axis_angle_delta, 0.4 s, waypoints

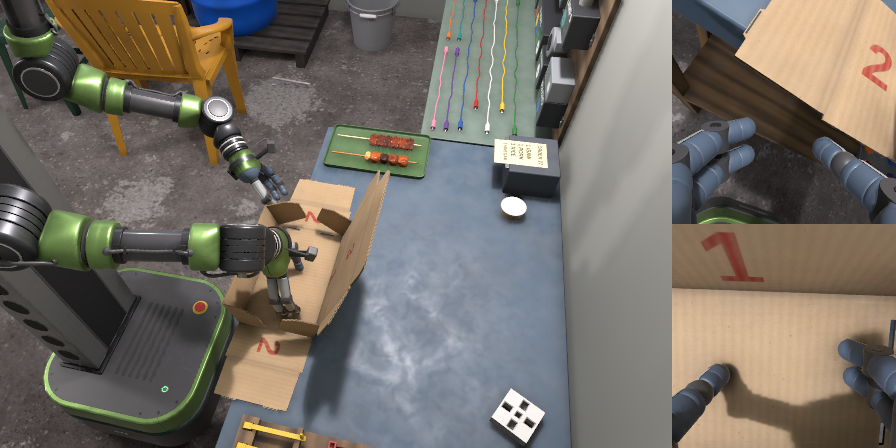R 566 -33 800, 23 -1 -97, 10 -100 3, 85, tips 0 -51 144, 12 49 147, -12 53 146. L 456 209 767, 58 -8 -81, 30 -90 31, 44, tips 0 31 146, 12 -30 147, -12 -30 146. Base. Camera 797 -524 1684, -16 59 -79, 97 22 -4

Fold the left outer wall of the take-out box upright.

right position: -0.3 -0.3 -1.8; rotation: -0.98 0.16 -0.08 2.5; gripper: 8.2; thumb: 0.0 0.2 0.2; index: 0.0 0.0 0.0; middle: 0.0 -0.4 0.1
left position: 3.0 0.7 -2.2; rotation: -0.55 -0.83 -0.04 10.8; gripper: 4.4; thumb: 0.0 0.0 0.0; index: 0.0 0.0 0.0; middle: 0.0 0.0 0.0
base: 0.0 0.0 0.0
